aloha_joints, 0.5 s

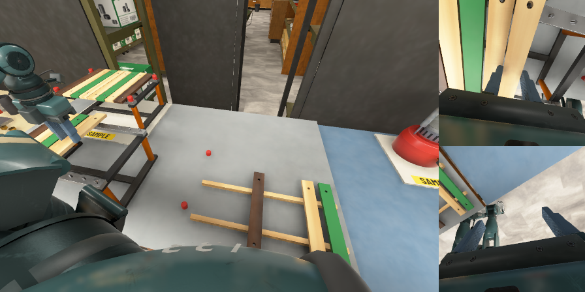R joints -10 99 27 121 -74 99 -144, 329 -378 260, 0 0 -100, 0 -100 0, 110. L joints 96 117 -88 105 89 -98 5, 216 596 183, 0 0 -100, 29 -96 0, 34. Torso joints 386. Base. Head 30 45. Camera 100 40 517, 62 35 -70, 49 -87 0
[1.676, 2.037, -1.533, 1.833, 1.557, -1.711, 0.089, 0.31, -0.179, 1.726, 0.470, 2.117, -1.287, 1.732, -2.521, 1.00, 0.386, 0.000, 0.000, 0.000, 0.517, 0.780]

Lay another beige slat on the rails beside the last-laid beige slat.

[1.674, 2.037, -1.542, 1.834, 1.554, -1.700, 0.090, 0.00, -0.179, 1.726, 0.469, 2.117, -1.288, 1.733, -2.521, 1.00, 0.386, 0.000, 0.000, 0.000, 0.516, 0.780]
